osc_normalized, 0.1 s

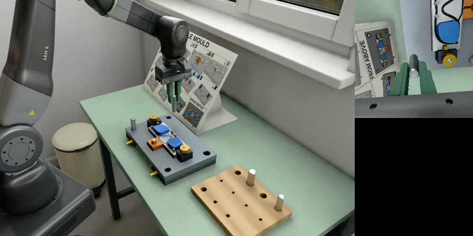R 529 -144 122, 0 0 -100, -91 41 0, 15. Camera -166 -630 611, 69 47 -56, 56 -83 0

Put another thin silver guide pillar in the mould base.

[0.034, 0.083, -0.056, 0.000, 0.000, 0.000, 1.00]
